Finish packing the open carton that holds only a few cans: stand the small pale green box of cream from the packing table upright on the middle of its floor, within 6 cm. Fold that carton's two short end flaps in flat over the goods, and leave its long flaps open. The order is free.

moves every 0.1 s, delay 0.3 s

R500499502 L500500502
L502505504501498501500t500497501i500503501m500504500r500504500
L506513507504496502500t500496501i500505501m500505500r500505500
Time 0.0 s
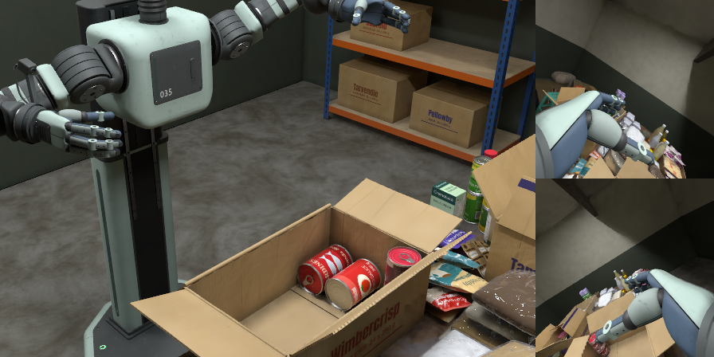C529 R438607486595510528529495404081t513490603i518589604m503590605r489590602e343637540 L557585564508511401400504493081t513510603i518411604m503411605r489410602e539582673

L511524511507494504500t500495501m500505500r500505500
L516534516510491505500t500494502i500504501m500502500
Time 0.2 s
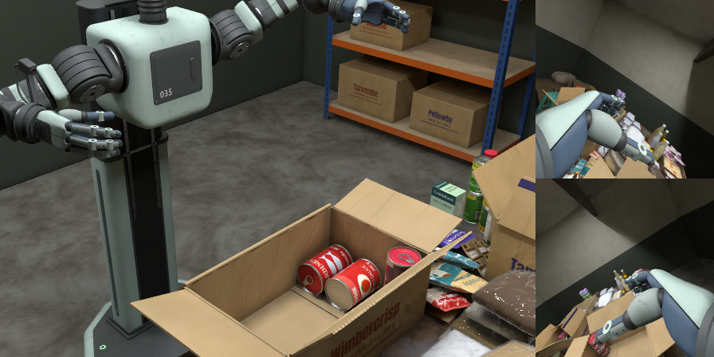C529 R438607486595510528529495404081t513490603i518589604m503590605r489590602e343637540 L557586565509512401400503492081t513510603i518412604m503411605r489411602e539582673

L519541519512489506500t500486502i500508501m500505500
L519542519512488507500t500500499i500500499m500501500
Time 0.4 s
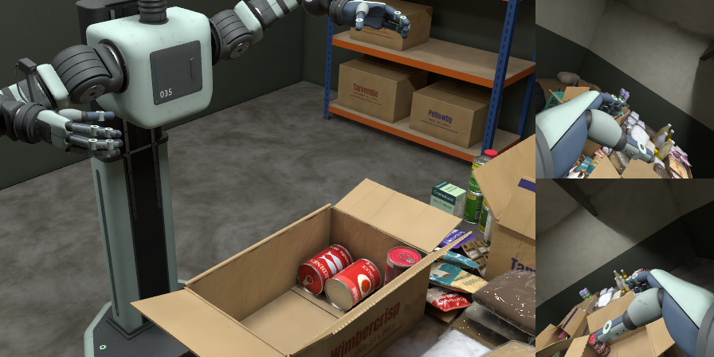C529 R438607486595510528529495404081t513490603i518589604m503590605r489590602e343637540 L560591567512517402401501488078t513506604i518416605m503415605r490415602e539582673

L520543518513488507500t500504499i500498499
L521544519513488507500e498491485
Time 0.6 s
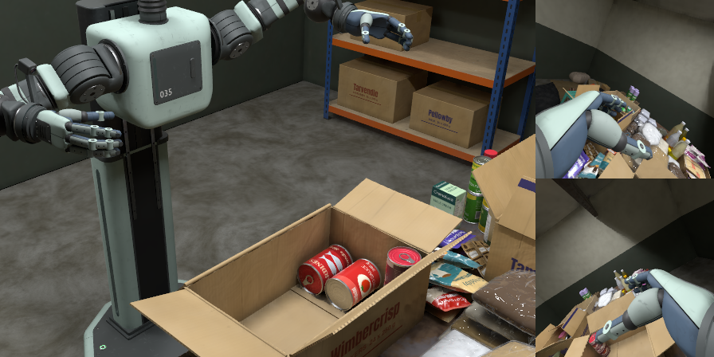C529 R438607486595510528529495404081t513490603i518589604m503590605r489590602e343637540 L564600570519526405402499480071t513501606i518419606m503417605r490416602e539582672

L520544519513488507500i500498500m500499500e494485482
L520543519512487507500e493483478
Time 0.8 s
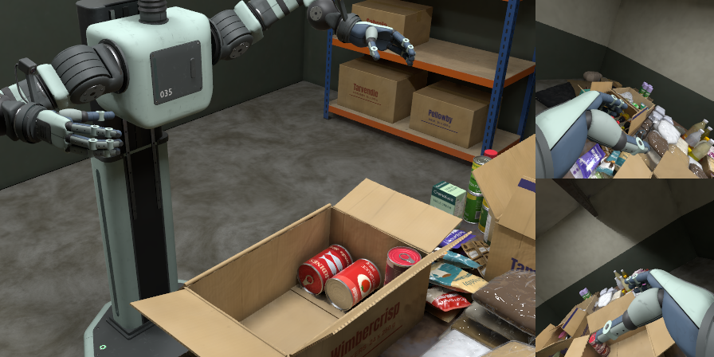C529 R438607486595510528529495404081t513490603i518589604m503590605r489590602e343637540 L568609574525536410404496471071t513502605i518418605m503417605r490416602e540581670

L521544519513487507500e494486474
L521543519513488507500e497493472
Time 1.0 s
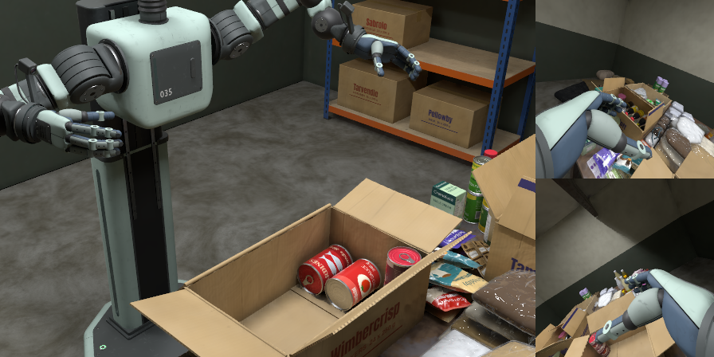C529 R438607486595510528529495404081t513490603i518589604m503590605r489590602e342637540 L573620578531546416407494463076t513505605i518417605m503417605r489416602e539578666

R500499501 L521544518513488507500
L521544518513488507500e503504468
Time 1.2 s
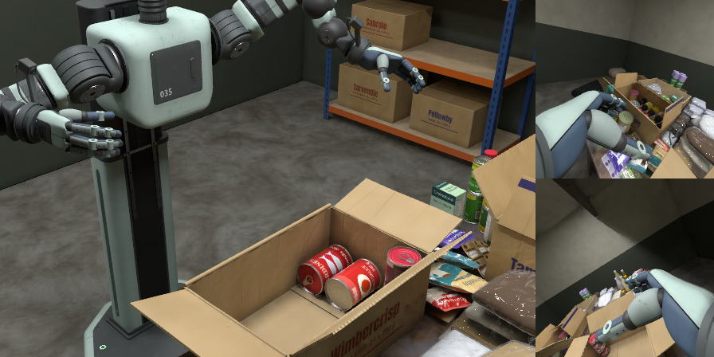C529 R438607486595510528529495404081t513490603i518589604m503590605r489590602e342637540 L578629582535555424412493454076t513505605i518416605m503417605r489416602e537575661

L521543518513488507500e503506466
L521541516512488507500
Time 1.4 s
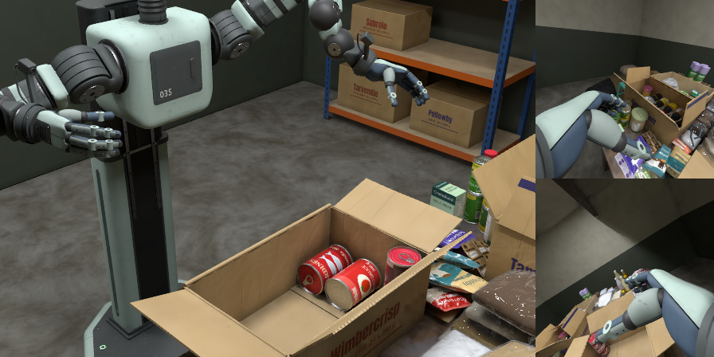C529 R438607486595510528529495404081t513490603i518589604m503590605r489590602e343637540 L582639585539564433416494446076t513505605i518416605m503417605r490416602e537575655

L520540514512488507500
L520538513513488507500
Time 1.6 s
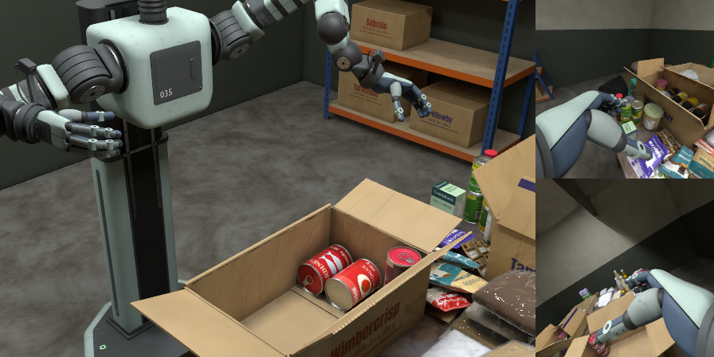C529 R438607486595510528529495404081t513490603i518589604m503590605r489590602e343637540 L587649589541572444422495438076t513505605i518416605m503417605r489416602e538576649

L521538512512490506500
L523539512510491505500
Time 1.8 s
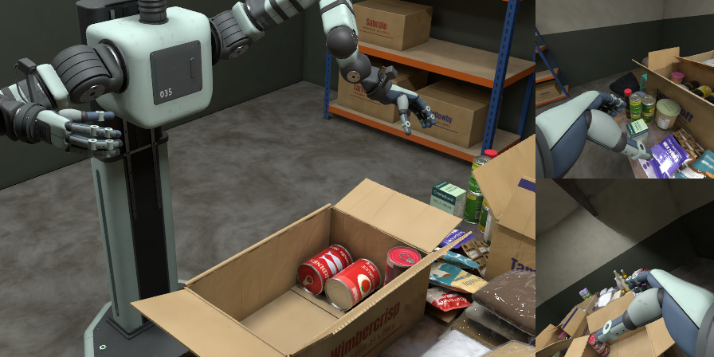C529 R438607486595510528529495404081t513490603i518589604m503590605r489590602e342637540 L592658593541579454428497431076t513505605i518416605m503417605r489416602e539580642

L524539511508493504500
L526538510506494504500
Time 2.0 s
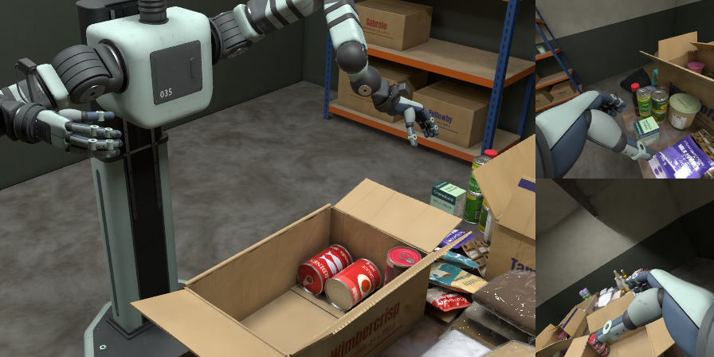C529 R438607485595510528529495404081t513490603i518589604m503590605r489590602e342637540 L596667595541585465434501425076t513505605i518416605m503417605r489416602e541585635

L522530507505495503500
L516520505503496502500
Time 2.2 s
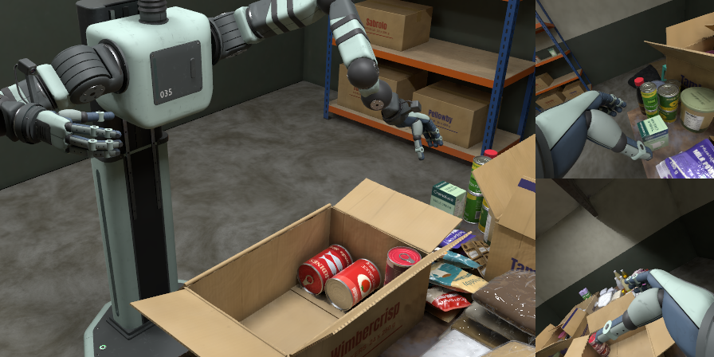C529 R438607485595510528529495404081t513490603i518589604m503590605r489590602e342637540 L601675598540588473438504421076t513505605i518416605m503417605r489416602e542592630

L508510502
L503504502501500500500
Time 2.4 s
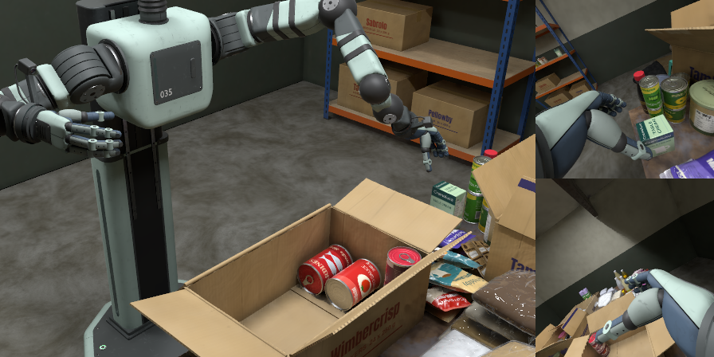C529 R438607486595510528529495404081t513490603i518589604m503590605r489590602e342637540 L607682599538590478441505419076t513505605i518416605m503417605r489416602e543599626

hold
hold
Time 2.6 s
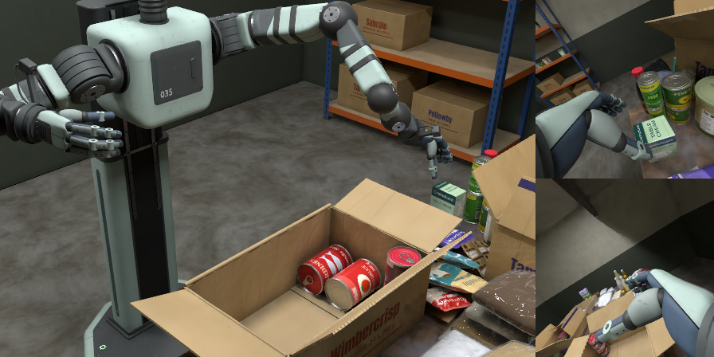C529 R438607485595510528529495404081t513490603i518589604m503590605r489590602e342638540 L609685600538590480443506418076t513505605i518416605m503417605r489416602e543602624

hold
hold
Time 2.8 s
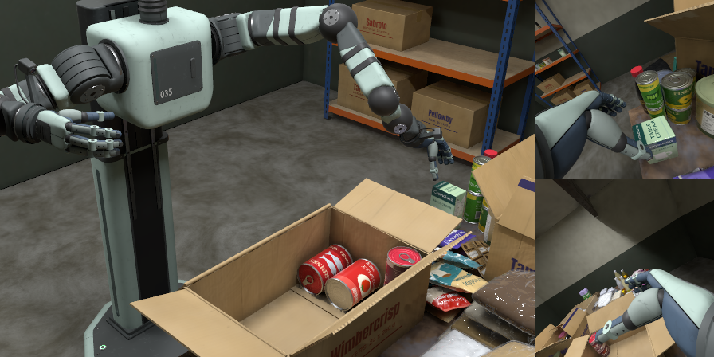C529 R438607486595510528529495404081t513490603i518589604m503590605r489590602e342638540 L609685600538591481442507419076t513505605i518416605m503417605r490416602e543603623

hold
L499499502
hold
L500499502
hold
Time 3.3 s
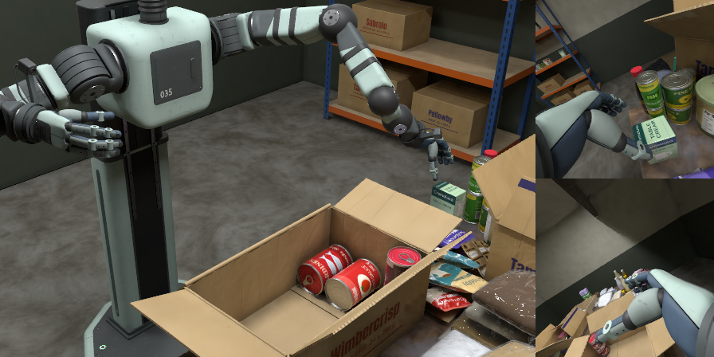C529 R438607486595510528529495404081t513490603i518589604m503590605r489590602e342637540 L609685600538591481442507419076t513505605i518416605m503417605r490416602e543603624

hold
L502512500t500498500i500502500m500502500r500502500
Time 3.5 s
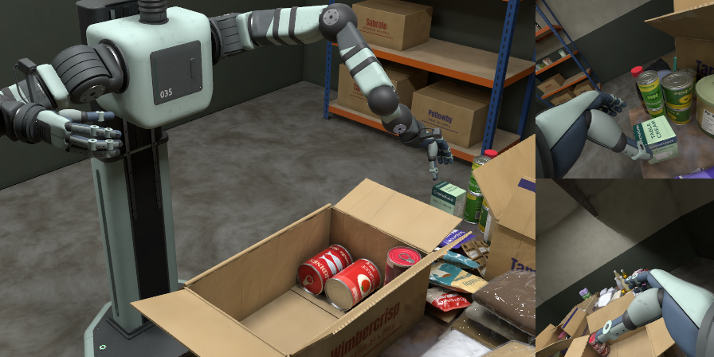C529 R438607486595510528529495404081t513490603i518589604m503590605r489590602e342637540 L609685600538590481442507419076t513505605i518416605m503417605r489416602e543602624

L504524498499499500500m500501500r500505500
L506530495t500490501i500506501m500503500r500504500
L507529493t500499500i500501500m500501500r500501500
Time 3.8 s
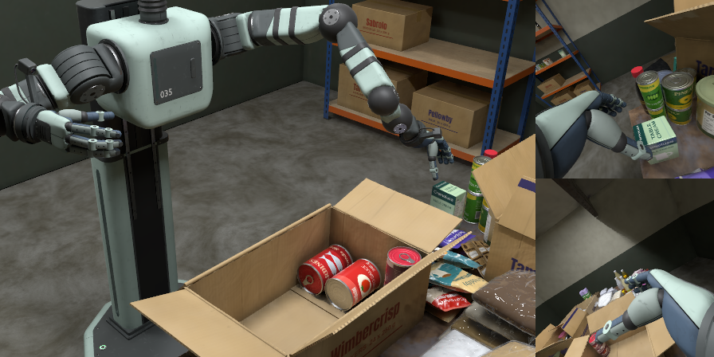C529 R438607486595510528529495404081t513490603i518589604m503590605r489590602e342637540 L609687600538590481442507419075t513505605i518417605m503417605r490416602e543604623

L506525493t500499500i500501500r500501500
L505519495t500487500i500508500m500505500
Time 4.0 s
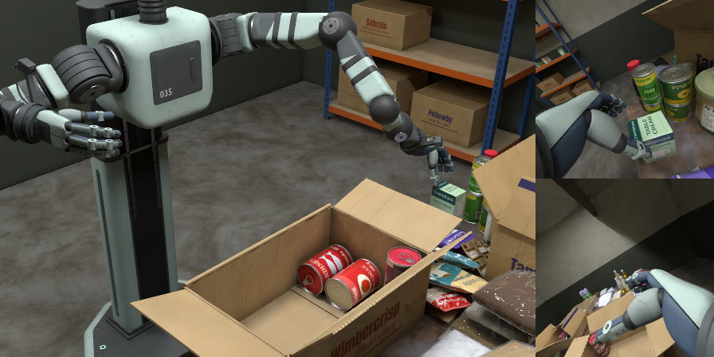C529 R438607486595510528529495404081t513490603i518589604m503590605r489590602e342637540 L611693599538590480443506418071t513502605i518419606m503418605r490420602e542610620

L502510498t500501500i500500499m500501500
L500503500t500495500i500503500m500503500
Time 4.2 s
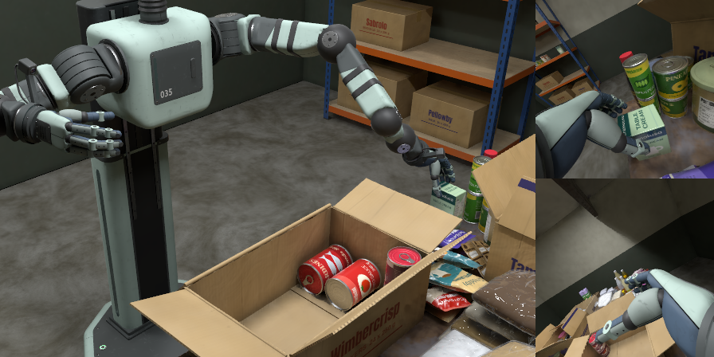C529 R438607485595510528529495404081t513490603i518589604m503590605r489590602e342637540 L612699597538590481443506418069t513501605i518420606m503419605r490420602e541616617

Lt500507499i500496500m500499500
hold
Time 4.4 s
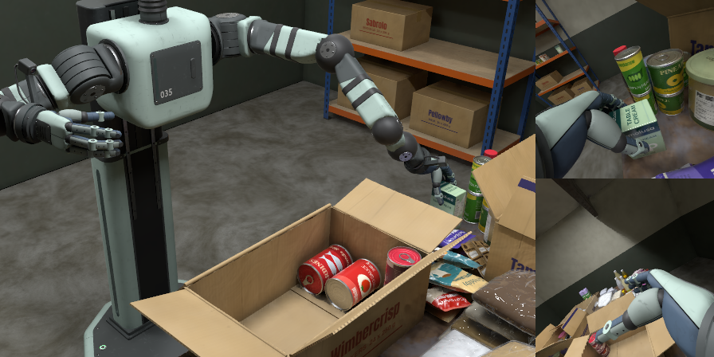C529 R438607485595510528529495404081t513490603i518589604m503590605r489590602e342638540 L613702596538590481443506418058t513494605i518425606m503422605r490420602e541619616

Lt500503499i500502500m500502500r500502500
Lt500497500m500505500r500505500
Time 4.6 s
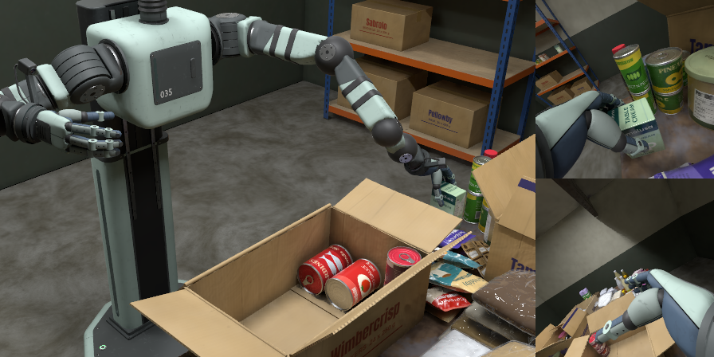C529 R438607486595510528529495404081t513490603i518589604m503590605r489590602e342638540 L613702596538590481443506418061t513496605i518423606m504422605r490420602e540620616

Lt500495500i500504500r500505500
Lt500495500i500504500m500505500r500505500
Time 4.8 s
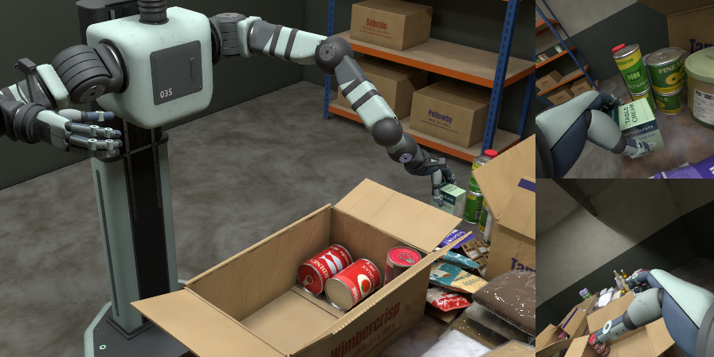C529 R438607486595510528529495404081t513490603i518589604m503590605r489590602e342638540 L613702596538590481443506418066t513500605i518422606m503421605r490421602e540620616

Lt500496500i500504500m500505500r500505500
Lt500496500i500504500m500505500r500501500
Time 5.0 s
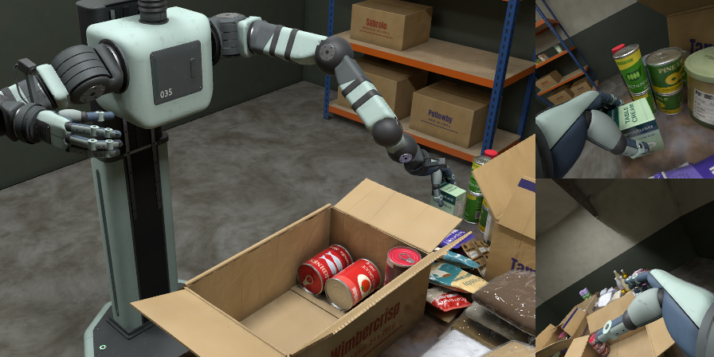C529 R438607486595510528529495404081t513490603i518589604m503590605r489590602e342638540 L613702596538590481443506418059t513497605i518425606m504425605r490425602e540620616

Lt500496500i500504500m500505500r500499500
Lt500496500i500504500m500505500
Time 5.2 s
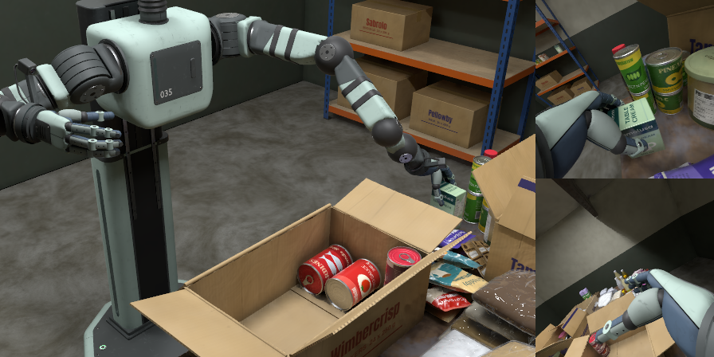C529 R438607486595510528529495404081t513490603i518589604m503590605r489590602e342638540 L613702596538590481443506418054t513494605i518427606m504428605r490426602e540619616

Lt500496500i500505500m499500500
Lt500496500i500505500m500499500
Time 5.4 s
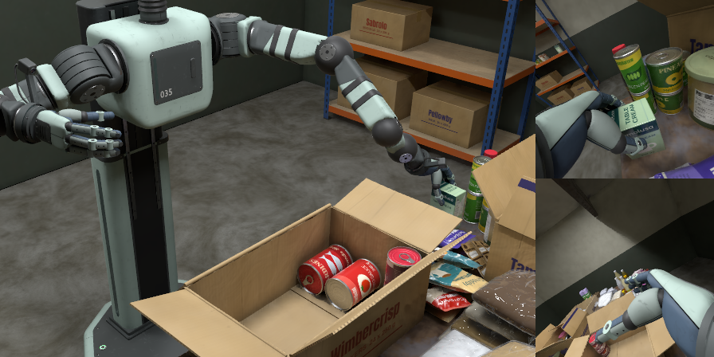C529 R438607486595510528529495404081t513490603i518589604m503590605r489590602e342637540 L613702596538590481443506418049t513492605i518430606m504430605r490426602e540619616

Lt500496500i500505500
Lt500501500i500501500m500501500
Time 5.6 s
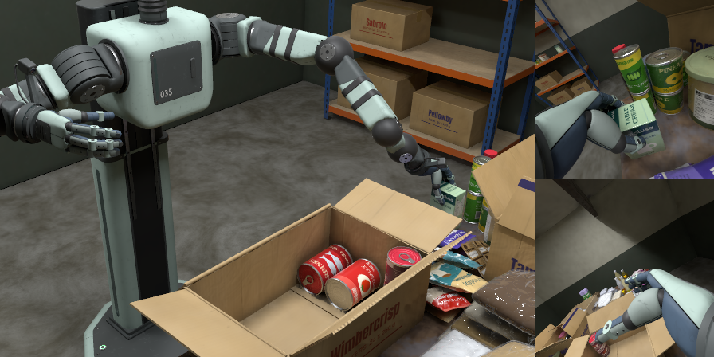C529 R438607486595510528529495404081t513490603i518589604m503590605r489590602e342637540 L613702596538590481443506418046t513490605i518432606m503431606r490426602e540619616

Lt500492499i500505499m500503499r500501500
Lt501483497i500510498m500506499r500503500
Lt502477495i500513497m500507498
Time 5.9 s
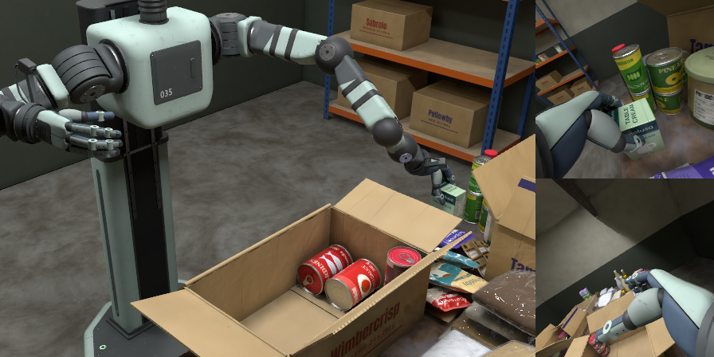C529 R438607486595510528529495404081t513490603i518589604m503590605r489590602e342637540 L613702596538590481443506418044t513489605i518434606m503431605r490426602e540619616

Lm500507499r500503500
Lt502477495i499514498m500508499r500503500
Lr500503500
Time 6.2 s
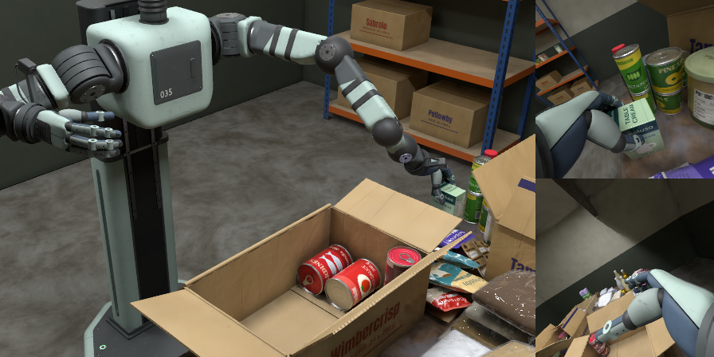C529 R438607486595510528529495404081t513490603i518589604m503590605r489590602e342637540 L613702596538590481443506418041t513487604i518435605m503431605r490427602e540620616

Lr500503500
L500497501
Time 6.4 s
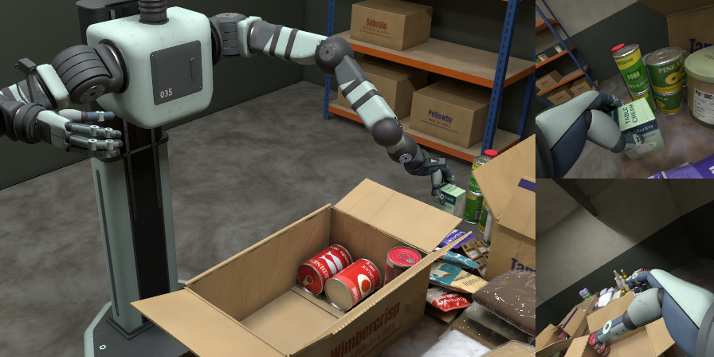C529 R438607486595510528529495404081t513490603i518589604m503590605r489590602e342637540 L613702596538590481443506418041t513486604i518435605m503432605r490428602e540619616

L499487502500502500500
L499474503500504500500
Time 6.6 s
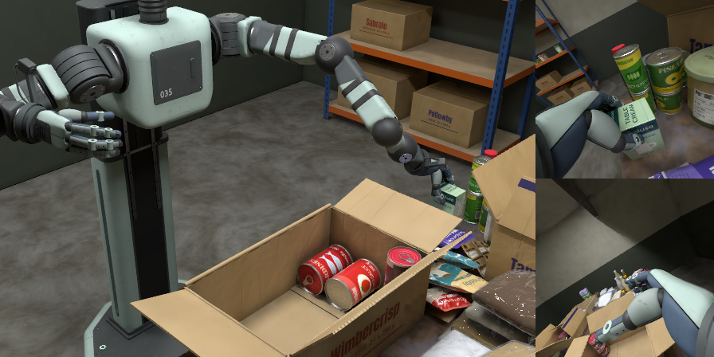C529 R438607486595510528529495404081t513490603i518589604m503590605r489590602e342637540 L613702596538590481443506418041t513487604i517435605m503432605r489428602e540619616

L499459505500506500500
L498448506500508500500
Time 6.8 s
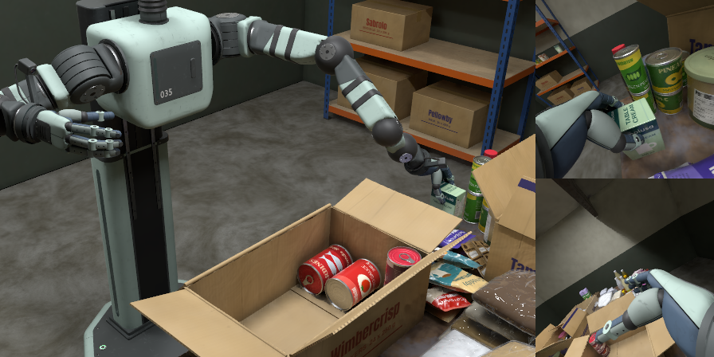C529 R438607485595510528529495404081t513490603i518589604m503590605r489590602e342638540 L613700596538590480442506419040t513487604i517435606m503432605r489429602e541617617

L497443506500508500500
L497443505500508500500
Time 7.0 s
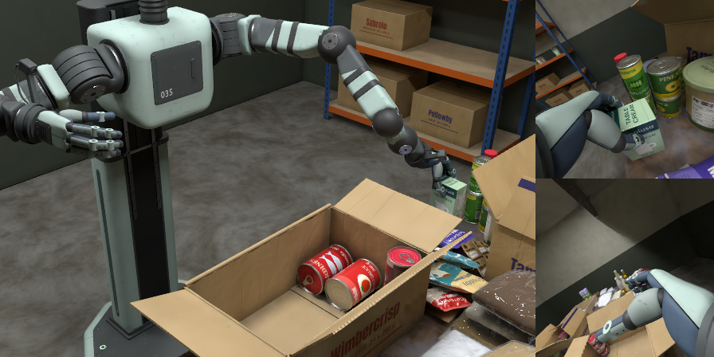C529 R438607485595510528529495404081t513490603i518589604m503590605r489590602e342638540 L613692596537591479439506421040t513487604i517435606m503432605r489429602e542609620

L495445501500509500500
L491446497500510500500
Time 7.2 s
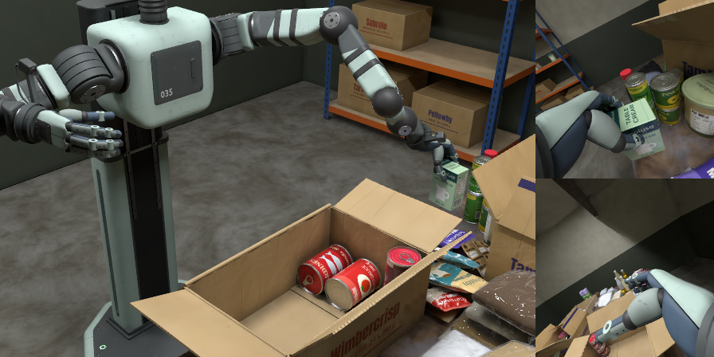C529 R438607486595510528529495404081t513490603i518589604m503590605r489590602e342638540 L612680597536590476434506425040t513487604i517435606m503432605r489429602e543599626

L485449490500511500500
L480453482500513500500
